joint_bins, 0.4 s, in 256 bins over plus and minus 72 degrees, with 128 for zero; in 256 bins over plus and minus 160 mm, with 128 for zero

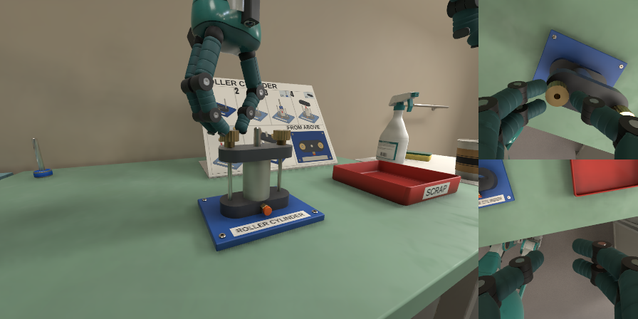R joints 125 86 -68 116 119 -103 138, 400 -239 237, 1 1 -100, 26 -96 -1, 29, tips 0 -24 146, 12 22 146, -12 22 146. L joints 130 48 -84 106 -69 85 38, 426 20 138, 0 1 -100, 69 -72 -1, 23, tips 0 21 145, 12 -19 146, -12 -20 146. Torso joints 410. Base. Head 1 13. Camera 193 2 141, 97 2 -22, 2 -100 0

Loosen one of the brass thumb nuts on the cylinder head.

128 128 128 128 128 128 128 59 128 128 128 128 128 128 128 128 128 121 126 137 128 124 135 39 52 128 128 128 128 128 128 128 128 128 128 128 128 128 128 128
